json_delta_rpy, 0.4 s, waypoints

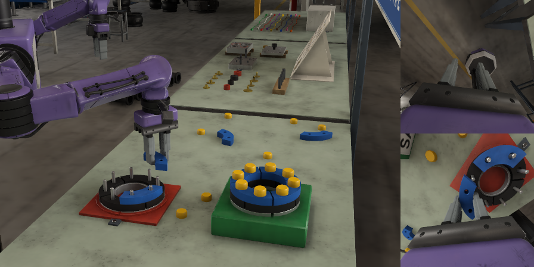R 404 -399 95, 0 0 -100, -96 -30 -1, 29. L 350 421 182, 0 0 -100, 26 -97 0, 44. Base. Camera 198 -1514 595, 25 90 -36, 96 -27 0

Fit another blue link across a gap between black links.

{"right": {"position": {"x": -11.9, "y": -16.6, "z": -8.8}, "rotation": {"roll": -0.3, "pitch": 0.5, "yaw": -2.7}, "grip": 0.21}, "left": {"position": {"x": 0.5, "y": 0.3, "z": -0.3}}, "base": {"forward": -0.1, "left": 0.0, "turn_left": 0.0}}
